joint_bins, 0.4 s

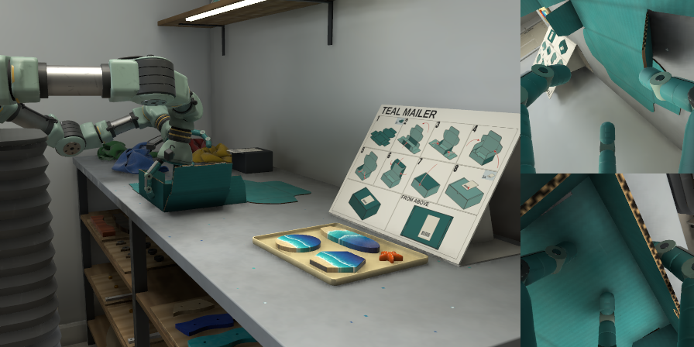R joints 91 13 -106 76 -102 97 91, 498 -40 23, -24 1 -97, -47 87 12, 67, tips 0 -41 146, 36 21 147, -36 21 146. L joints 52 29 -25 68 -115 90 96, 653 161 105, 30 -83 -48, -16 45 -88, 76, tips 0 43 146, 41 -24 147, -42 -24 146. Torso joints 361. Base. Camera 83 -1383 330, 45 88 -18, 89 -46 0

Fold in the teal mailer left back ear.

128 128 128 128 128 128 128 146 128 128 128 128 129 129 128 128 128 129 132 128 112 136 132 108 145 128 131 128 128 128 128 128 128 128 128 128 128 128
